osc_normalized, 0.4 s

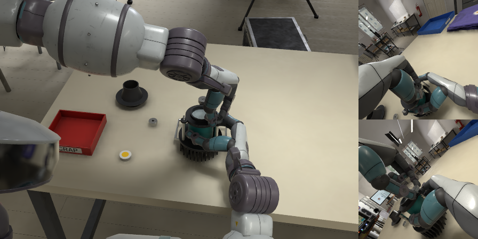R 694 -242 70, 57 80 -20, 82 -58 2, 58, tips 26 18 153, 31 95 154, 6 96 154. L 669 -278 135, 0 0 -100, -84 54 0, 7, tips 21 -38 153, 24 -76 154, 8 -54 89. Base. Camera -39 -234 746, 75 5 -66, 7 -100 0

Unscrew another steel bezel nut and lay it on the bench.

[0.000, 0.000, 0.000, 0.000, 0.000, 0.000, 0.28, 0.000, 0.000, 0.000, 0.000, 0.000, 0.000, 0.000, 0.000, 0.000, 0.002, -0.002, 0.023, -0.001, 0.003, 0.147, 1.00, 0.004, 0.008, 0.003, 0.001, -0.007, 0.002, 0.001, 0.001, -0.031, 0.000, 0.000, 0.000]
